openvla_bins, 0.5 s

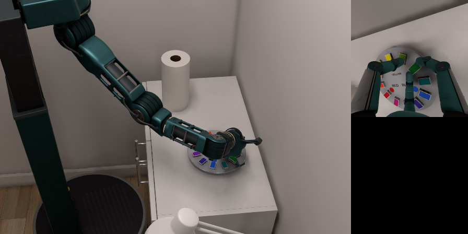R 214 138 1619, 24 44 87, -54 80 -26, 32, tips 0 -23 152, 22 12 153, -21 12 153. Base. Camera 1255, 0 -73 -69

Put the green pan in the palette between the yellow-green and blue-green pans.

128 129 129 128 128 128 66 128 124 128 134 131 129 121 132 128 128 128 128
